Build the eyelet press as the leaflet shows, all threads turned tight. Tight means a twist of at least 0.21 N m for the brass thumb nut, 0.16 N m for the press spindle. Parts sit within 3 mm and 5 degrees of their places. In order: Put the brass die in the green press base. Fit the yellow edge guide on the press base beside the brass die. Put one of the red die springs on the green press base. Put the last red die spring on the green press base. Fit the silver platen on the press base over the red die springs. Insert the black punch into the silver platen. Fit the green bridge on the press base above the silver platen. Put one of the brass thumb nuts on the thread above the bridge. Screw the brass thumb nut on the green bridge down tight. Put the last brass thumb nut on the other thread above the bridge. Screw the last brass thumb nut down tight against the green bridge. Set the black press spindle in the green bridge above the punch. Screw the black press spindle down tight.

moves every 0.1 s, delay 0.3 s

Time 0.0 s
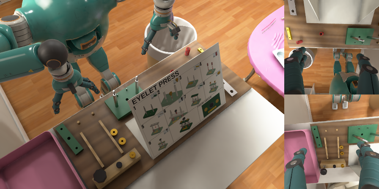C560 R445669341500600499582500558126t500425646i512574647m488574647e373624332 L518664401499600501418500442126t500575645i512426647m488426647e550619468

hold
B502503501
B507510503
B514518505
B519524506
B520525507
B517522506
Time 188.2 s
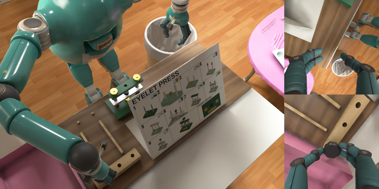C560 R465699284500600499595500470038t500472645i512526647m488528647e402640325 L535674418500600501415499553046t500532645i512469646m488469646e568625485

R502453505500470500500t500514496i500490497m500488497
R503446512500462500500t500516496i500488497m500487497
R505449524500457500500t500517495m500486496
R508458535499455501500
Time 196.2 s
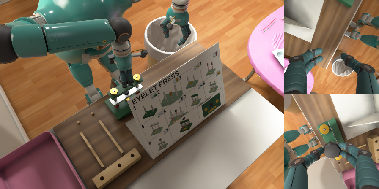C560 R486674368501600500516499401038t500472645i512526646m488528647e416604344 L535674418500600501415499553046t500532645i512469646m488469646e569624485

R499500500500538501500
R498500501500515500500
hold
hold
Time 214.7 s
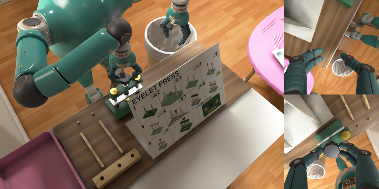C560 R485675367500600499400500493041t500469645i512526647m488528647e424636330 L535674418500600501415499553046t500532645i512469646m488469646e568624485

R500500500500557500500i500492498e495488502
R500500500500559499500i500491498m500491498
R500500500500559499500m500490498
R501500500500559500500e496488503
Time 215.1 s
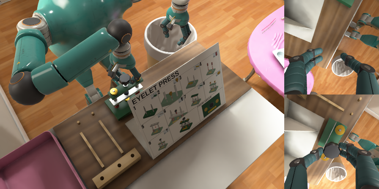C560 R485675367500600499413501550038t500471645i512526646m488528646e423633330 L535674418500600501415499553046t500532645i512469646m488469646e568624485

R501500500500559500500
R501500499500559500500
R501500499500559500500e496488504
R501500499500559500500
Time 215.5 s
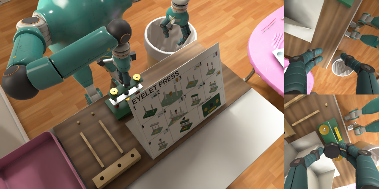C560 R485675367500600499495501600038t500472645i512526647m488528646e421626332 L535674418500600501415499553046t500532645i512469646m488469646e568624485

R501500498500559500500
R501500498500558500500e496487505
R501500498499559500500
R500500497499559500500
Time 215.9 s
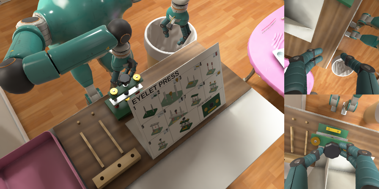C560 R485675368500600500567500574038t500472645i512526647m488528647e420623333 L535674418500600500415499553046t500532645i512469646m488469646e568625485

R500500497500559500500e495486506
R500500497500559500500
R499500497499559500500
R499500497500559500500e496487507
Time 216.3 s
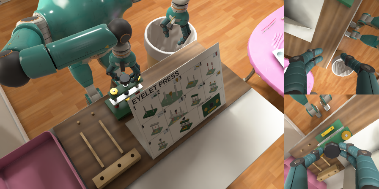C560 R485675368500600500600500495038t500472645i512526647m488528647e418618335 L535674418500600500415499553046t500532645i512469646m488469646e568625485

R499500497500559500500
R498500498500558501500
R498500498500558501500e497486509
R498500498500559500500
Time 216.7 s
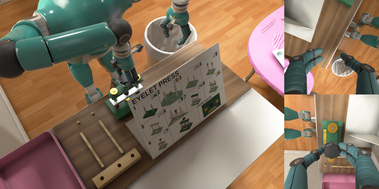C560 R486675368501600500559499419038t500471645i512525647m488527647e417612338 L535674418500600500415499553046t500532645i512469646m488469646e568624485

R498500499500559500500
R498500499500555501500e499486510
R498500500500534501500
R498500500500512500500
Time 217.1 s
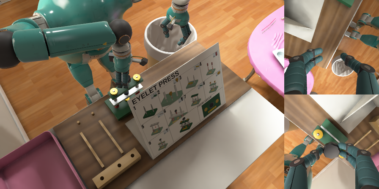C560 R486675367502600500474500403038t500471645i512525647m488527646e416606342 L535674418500600501415499553046t500532645i512469646m488469646e569625485

hold
hold
R498500501499497501500t500509498i500495499m500494499
R498500501499492502500t500503500i500498500m500498500e503507495
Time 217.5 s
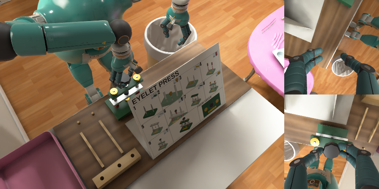C560 R486675367502600500437501422038t500470645i512524647m488526646e416602344 L535674418500600501415499553046t500532645i512469646m488469646e568624485

R498500502500473502500t500499500i500501500m500501500e505522485
R497500502500453501500t500498500i500502500m500502500
R498500501500445500500t500497500i500503500m500503500
R499500501500444500500t500496500i500503500m500504500
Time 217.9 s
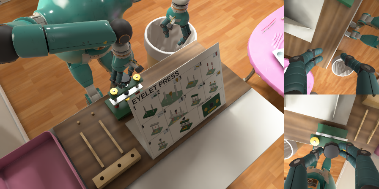C560 R486675367500600499445499416039t500470646i512525647m488527647e416603344 L535674418500600500415499553046t500532645i512469646m488469646e568624485

R500500500500444500500t500497500
R500500500500444500500t500499500i500501499
R499500500500444500500t500501500i500503499m500502500e502511494
R499500500500444500500
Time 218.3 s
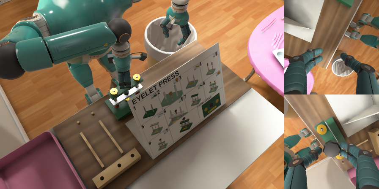C560 R485675368501600499523499403047t500466646i512530647m488530647e417612338 L535674418500600500415499553046t500532645i512469646m488469646e568624485

R500500500500444500500i500502500e502511495
R500501499500444500500
R501500499499444500500e503510496
R500500500499445500500e502505498
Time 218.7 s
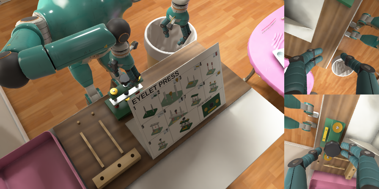C560 R485675368501600499588498453049t500466646i512532646m488532647e418618335 L535674418500600500415499553046t500532645i512469646m488469646e568624485

R500500500500445500500
R500500499500444500500e502509497
R500500499500444500500
R500500500500444500500
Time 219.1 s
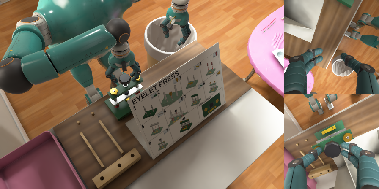C560 R485675368502600499594499535049t500466646i512533646m488532647e419622333 L535674418500600500415499553046t500532645i512469646m488469646e568624485

R500500500500444500500e505510498
R501500500499444500500
R501500500499444500500
R500500500500444500500e506509499
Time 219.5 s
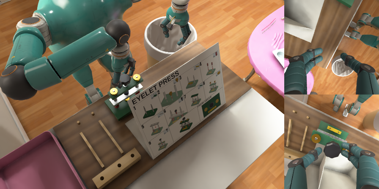C560 R485675367502600500535499594049t500466646i512533646m488532647e420627331 L535674418500600500415499553046t500532645i512469646m488469646e568624485

R500500500500444500500
R500500501500444500500
R500501501500445500500e505509499
R500501500500444500500e501498501
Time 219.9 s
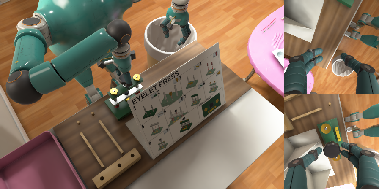C560 R485675367501600500444500583049t500466646i512533646m488532647e422633330 L535674418500600500415499553046t500532645i512469646m488469646e568624485

R500500500499444500500e500496501
R500499500500448500500
R500500500500468500500
R500500500500489500500
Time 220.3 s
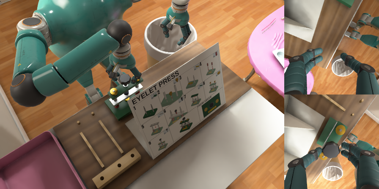C560 R485675367500600500403500523049t500466646i512533646m488532647e423634330 L535674418500600501415499553046t500532645i512469646m488469646e568624485

hold
hold
R501501500500501499500t500504500i500496500m500496500
R501501499500502499500t500505500i500495500m500495500
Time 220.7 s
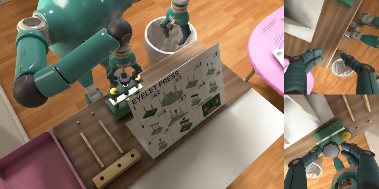C560 R485675367500600500401500484049t500466646i512533646m488532647e424636330 L535674418500600501415499553046t500532645i512469646m488469646e568624485

R500501499500503499500t500505500m500495500
R500500499499504499500t500500499i500495500m500495500
R500500499499509500500t500499500i500495500m500495500
R500500500500518500500i500495500m500499500
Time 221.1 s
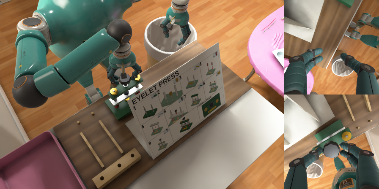C560 R486675367501600500401501486043t500469646i512529646m488529647e424636329 L535674418500600501415499553046t500532645i512469646m488469646e568624485

R500500500501533500500t500502500i500499500m500498499e496492501
R500500500500547500500t500508498i500496499m500494498
R501500500500553500500t500513497i500493498m500490497
R501500500500554500500t500513497i500491497m500488497e497488503
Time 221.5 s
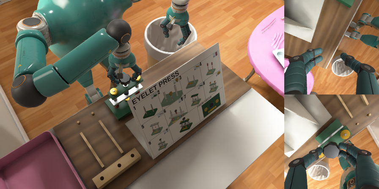C560 R485675367501600499400501508042t500468646i512526647m488527647e424635329 L535674418500600501415499553046t500532645i512469646m488469646e568624485

R501500500500555500500i500490497m500487497
R501500500500555500500t500512497
R501500500500555499500e496489503
R501500499500555499500
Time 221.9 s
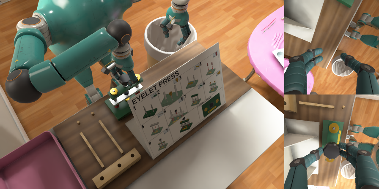C560 R485676367500600499435501576038t500471645i512525646m488528647e422631330 L535674418500600501415499553046t500532645i512469646m488469646e568624485

R501500499500555500500e495488503
R501500499500555500500
R501500498500555500500
R501500498500555500500e497489504
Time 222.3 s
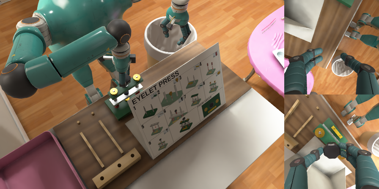C560 R485676367500600499513501599038t500472645i512525646m488528647e420626332 L535674418500600500415499553046t500532645i512469646m488469646e568625485

R501500498500555500500
R501500497500555500500e495487505
R500500497500555500500
R500500497499555500500
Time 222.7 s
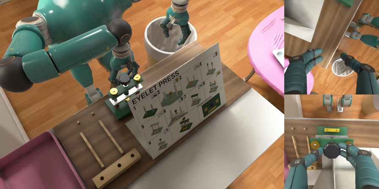C560 R485676368500600500587500549038t500472645i512525646m488527647e419620334 L535674418500600500415499553046t500532645i512469646m488469646e568624485

R500500497499555500500e497488506
R499500497500555500500
R499500497500555500500
R499500497500555500500e496487507
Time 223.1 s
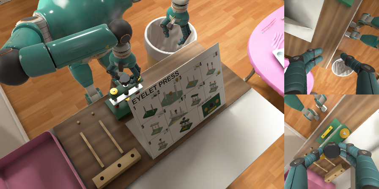C560 R486676368500600500595499468038t500471645i512525646m488527647e418615336 L535674418500600500415499553046t500532645i512469646m488469646e569625485

R498500497500555500500
R498500498500555501500
R498500498500554501500e499496502
R498500499500553500500e499501499
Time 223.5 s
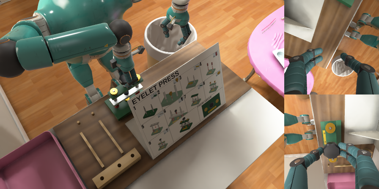C560 R486676368501600500550499413038t500471645i512525646m488527647e417611338 L535674418500600500415499553046t500532645i512469646m488469646e569625485

R497500499500546500500e499503498
R498500500500535501500
R499500500500520500500
hold
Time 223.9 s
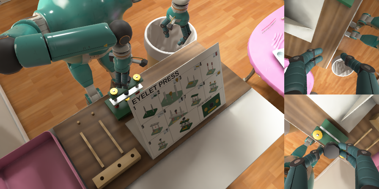C560 R486676367501600500473500404038t500471645i512525646m488527647e417609340 L535674418500600501415499553046t500532645i512469646m488469646e568624485

hold
hold
R499499501t500507499i500496499m500495499
Rt500501500i500499500m500499500
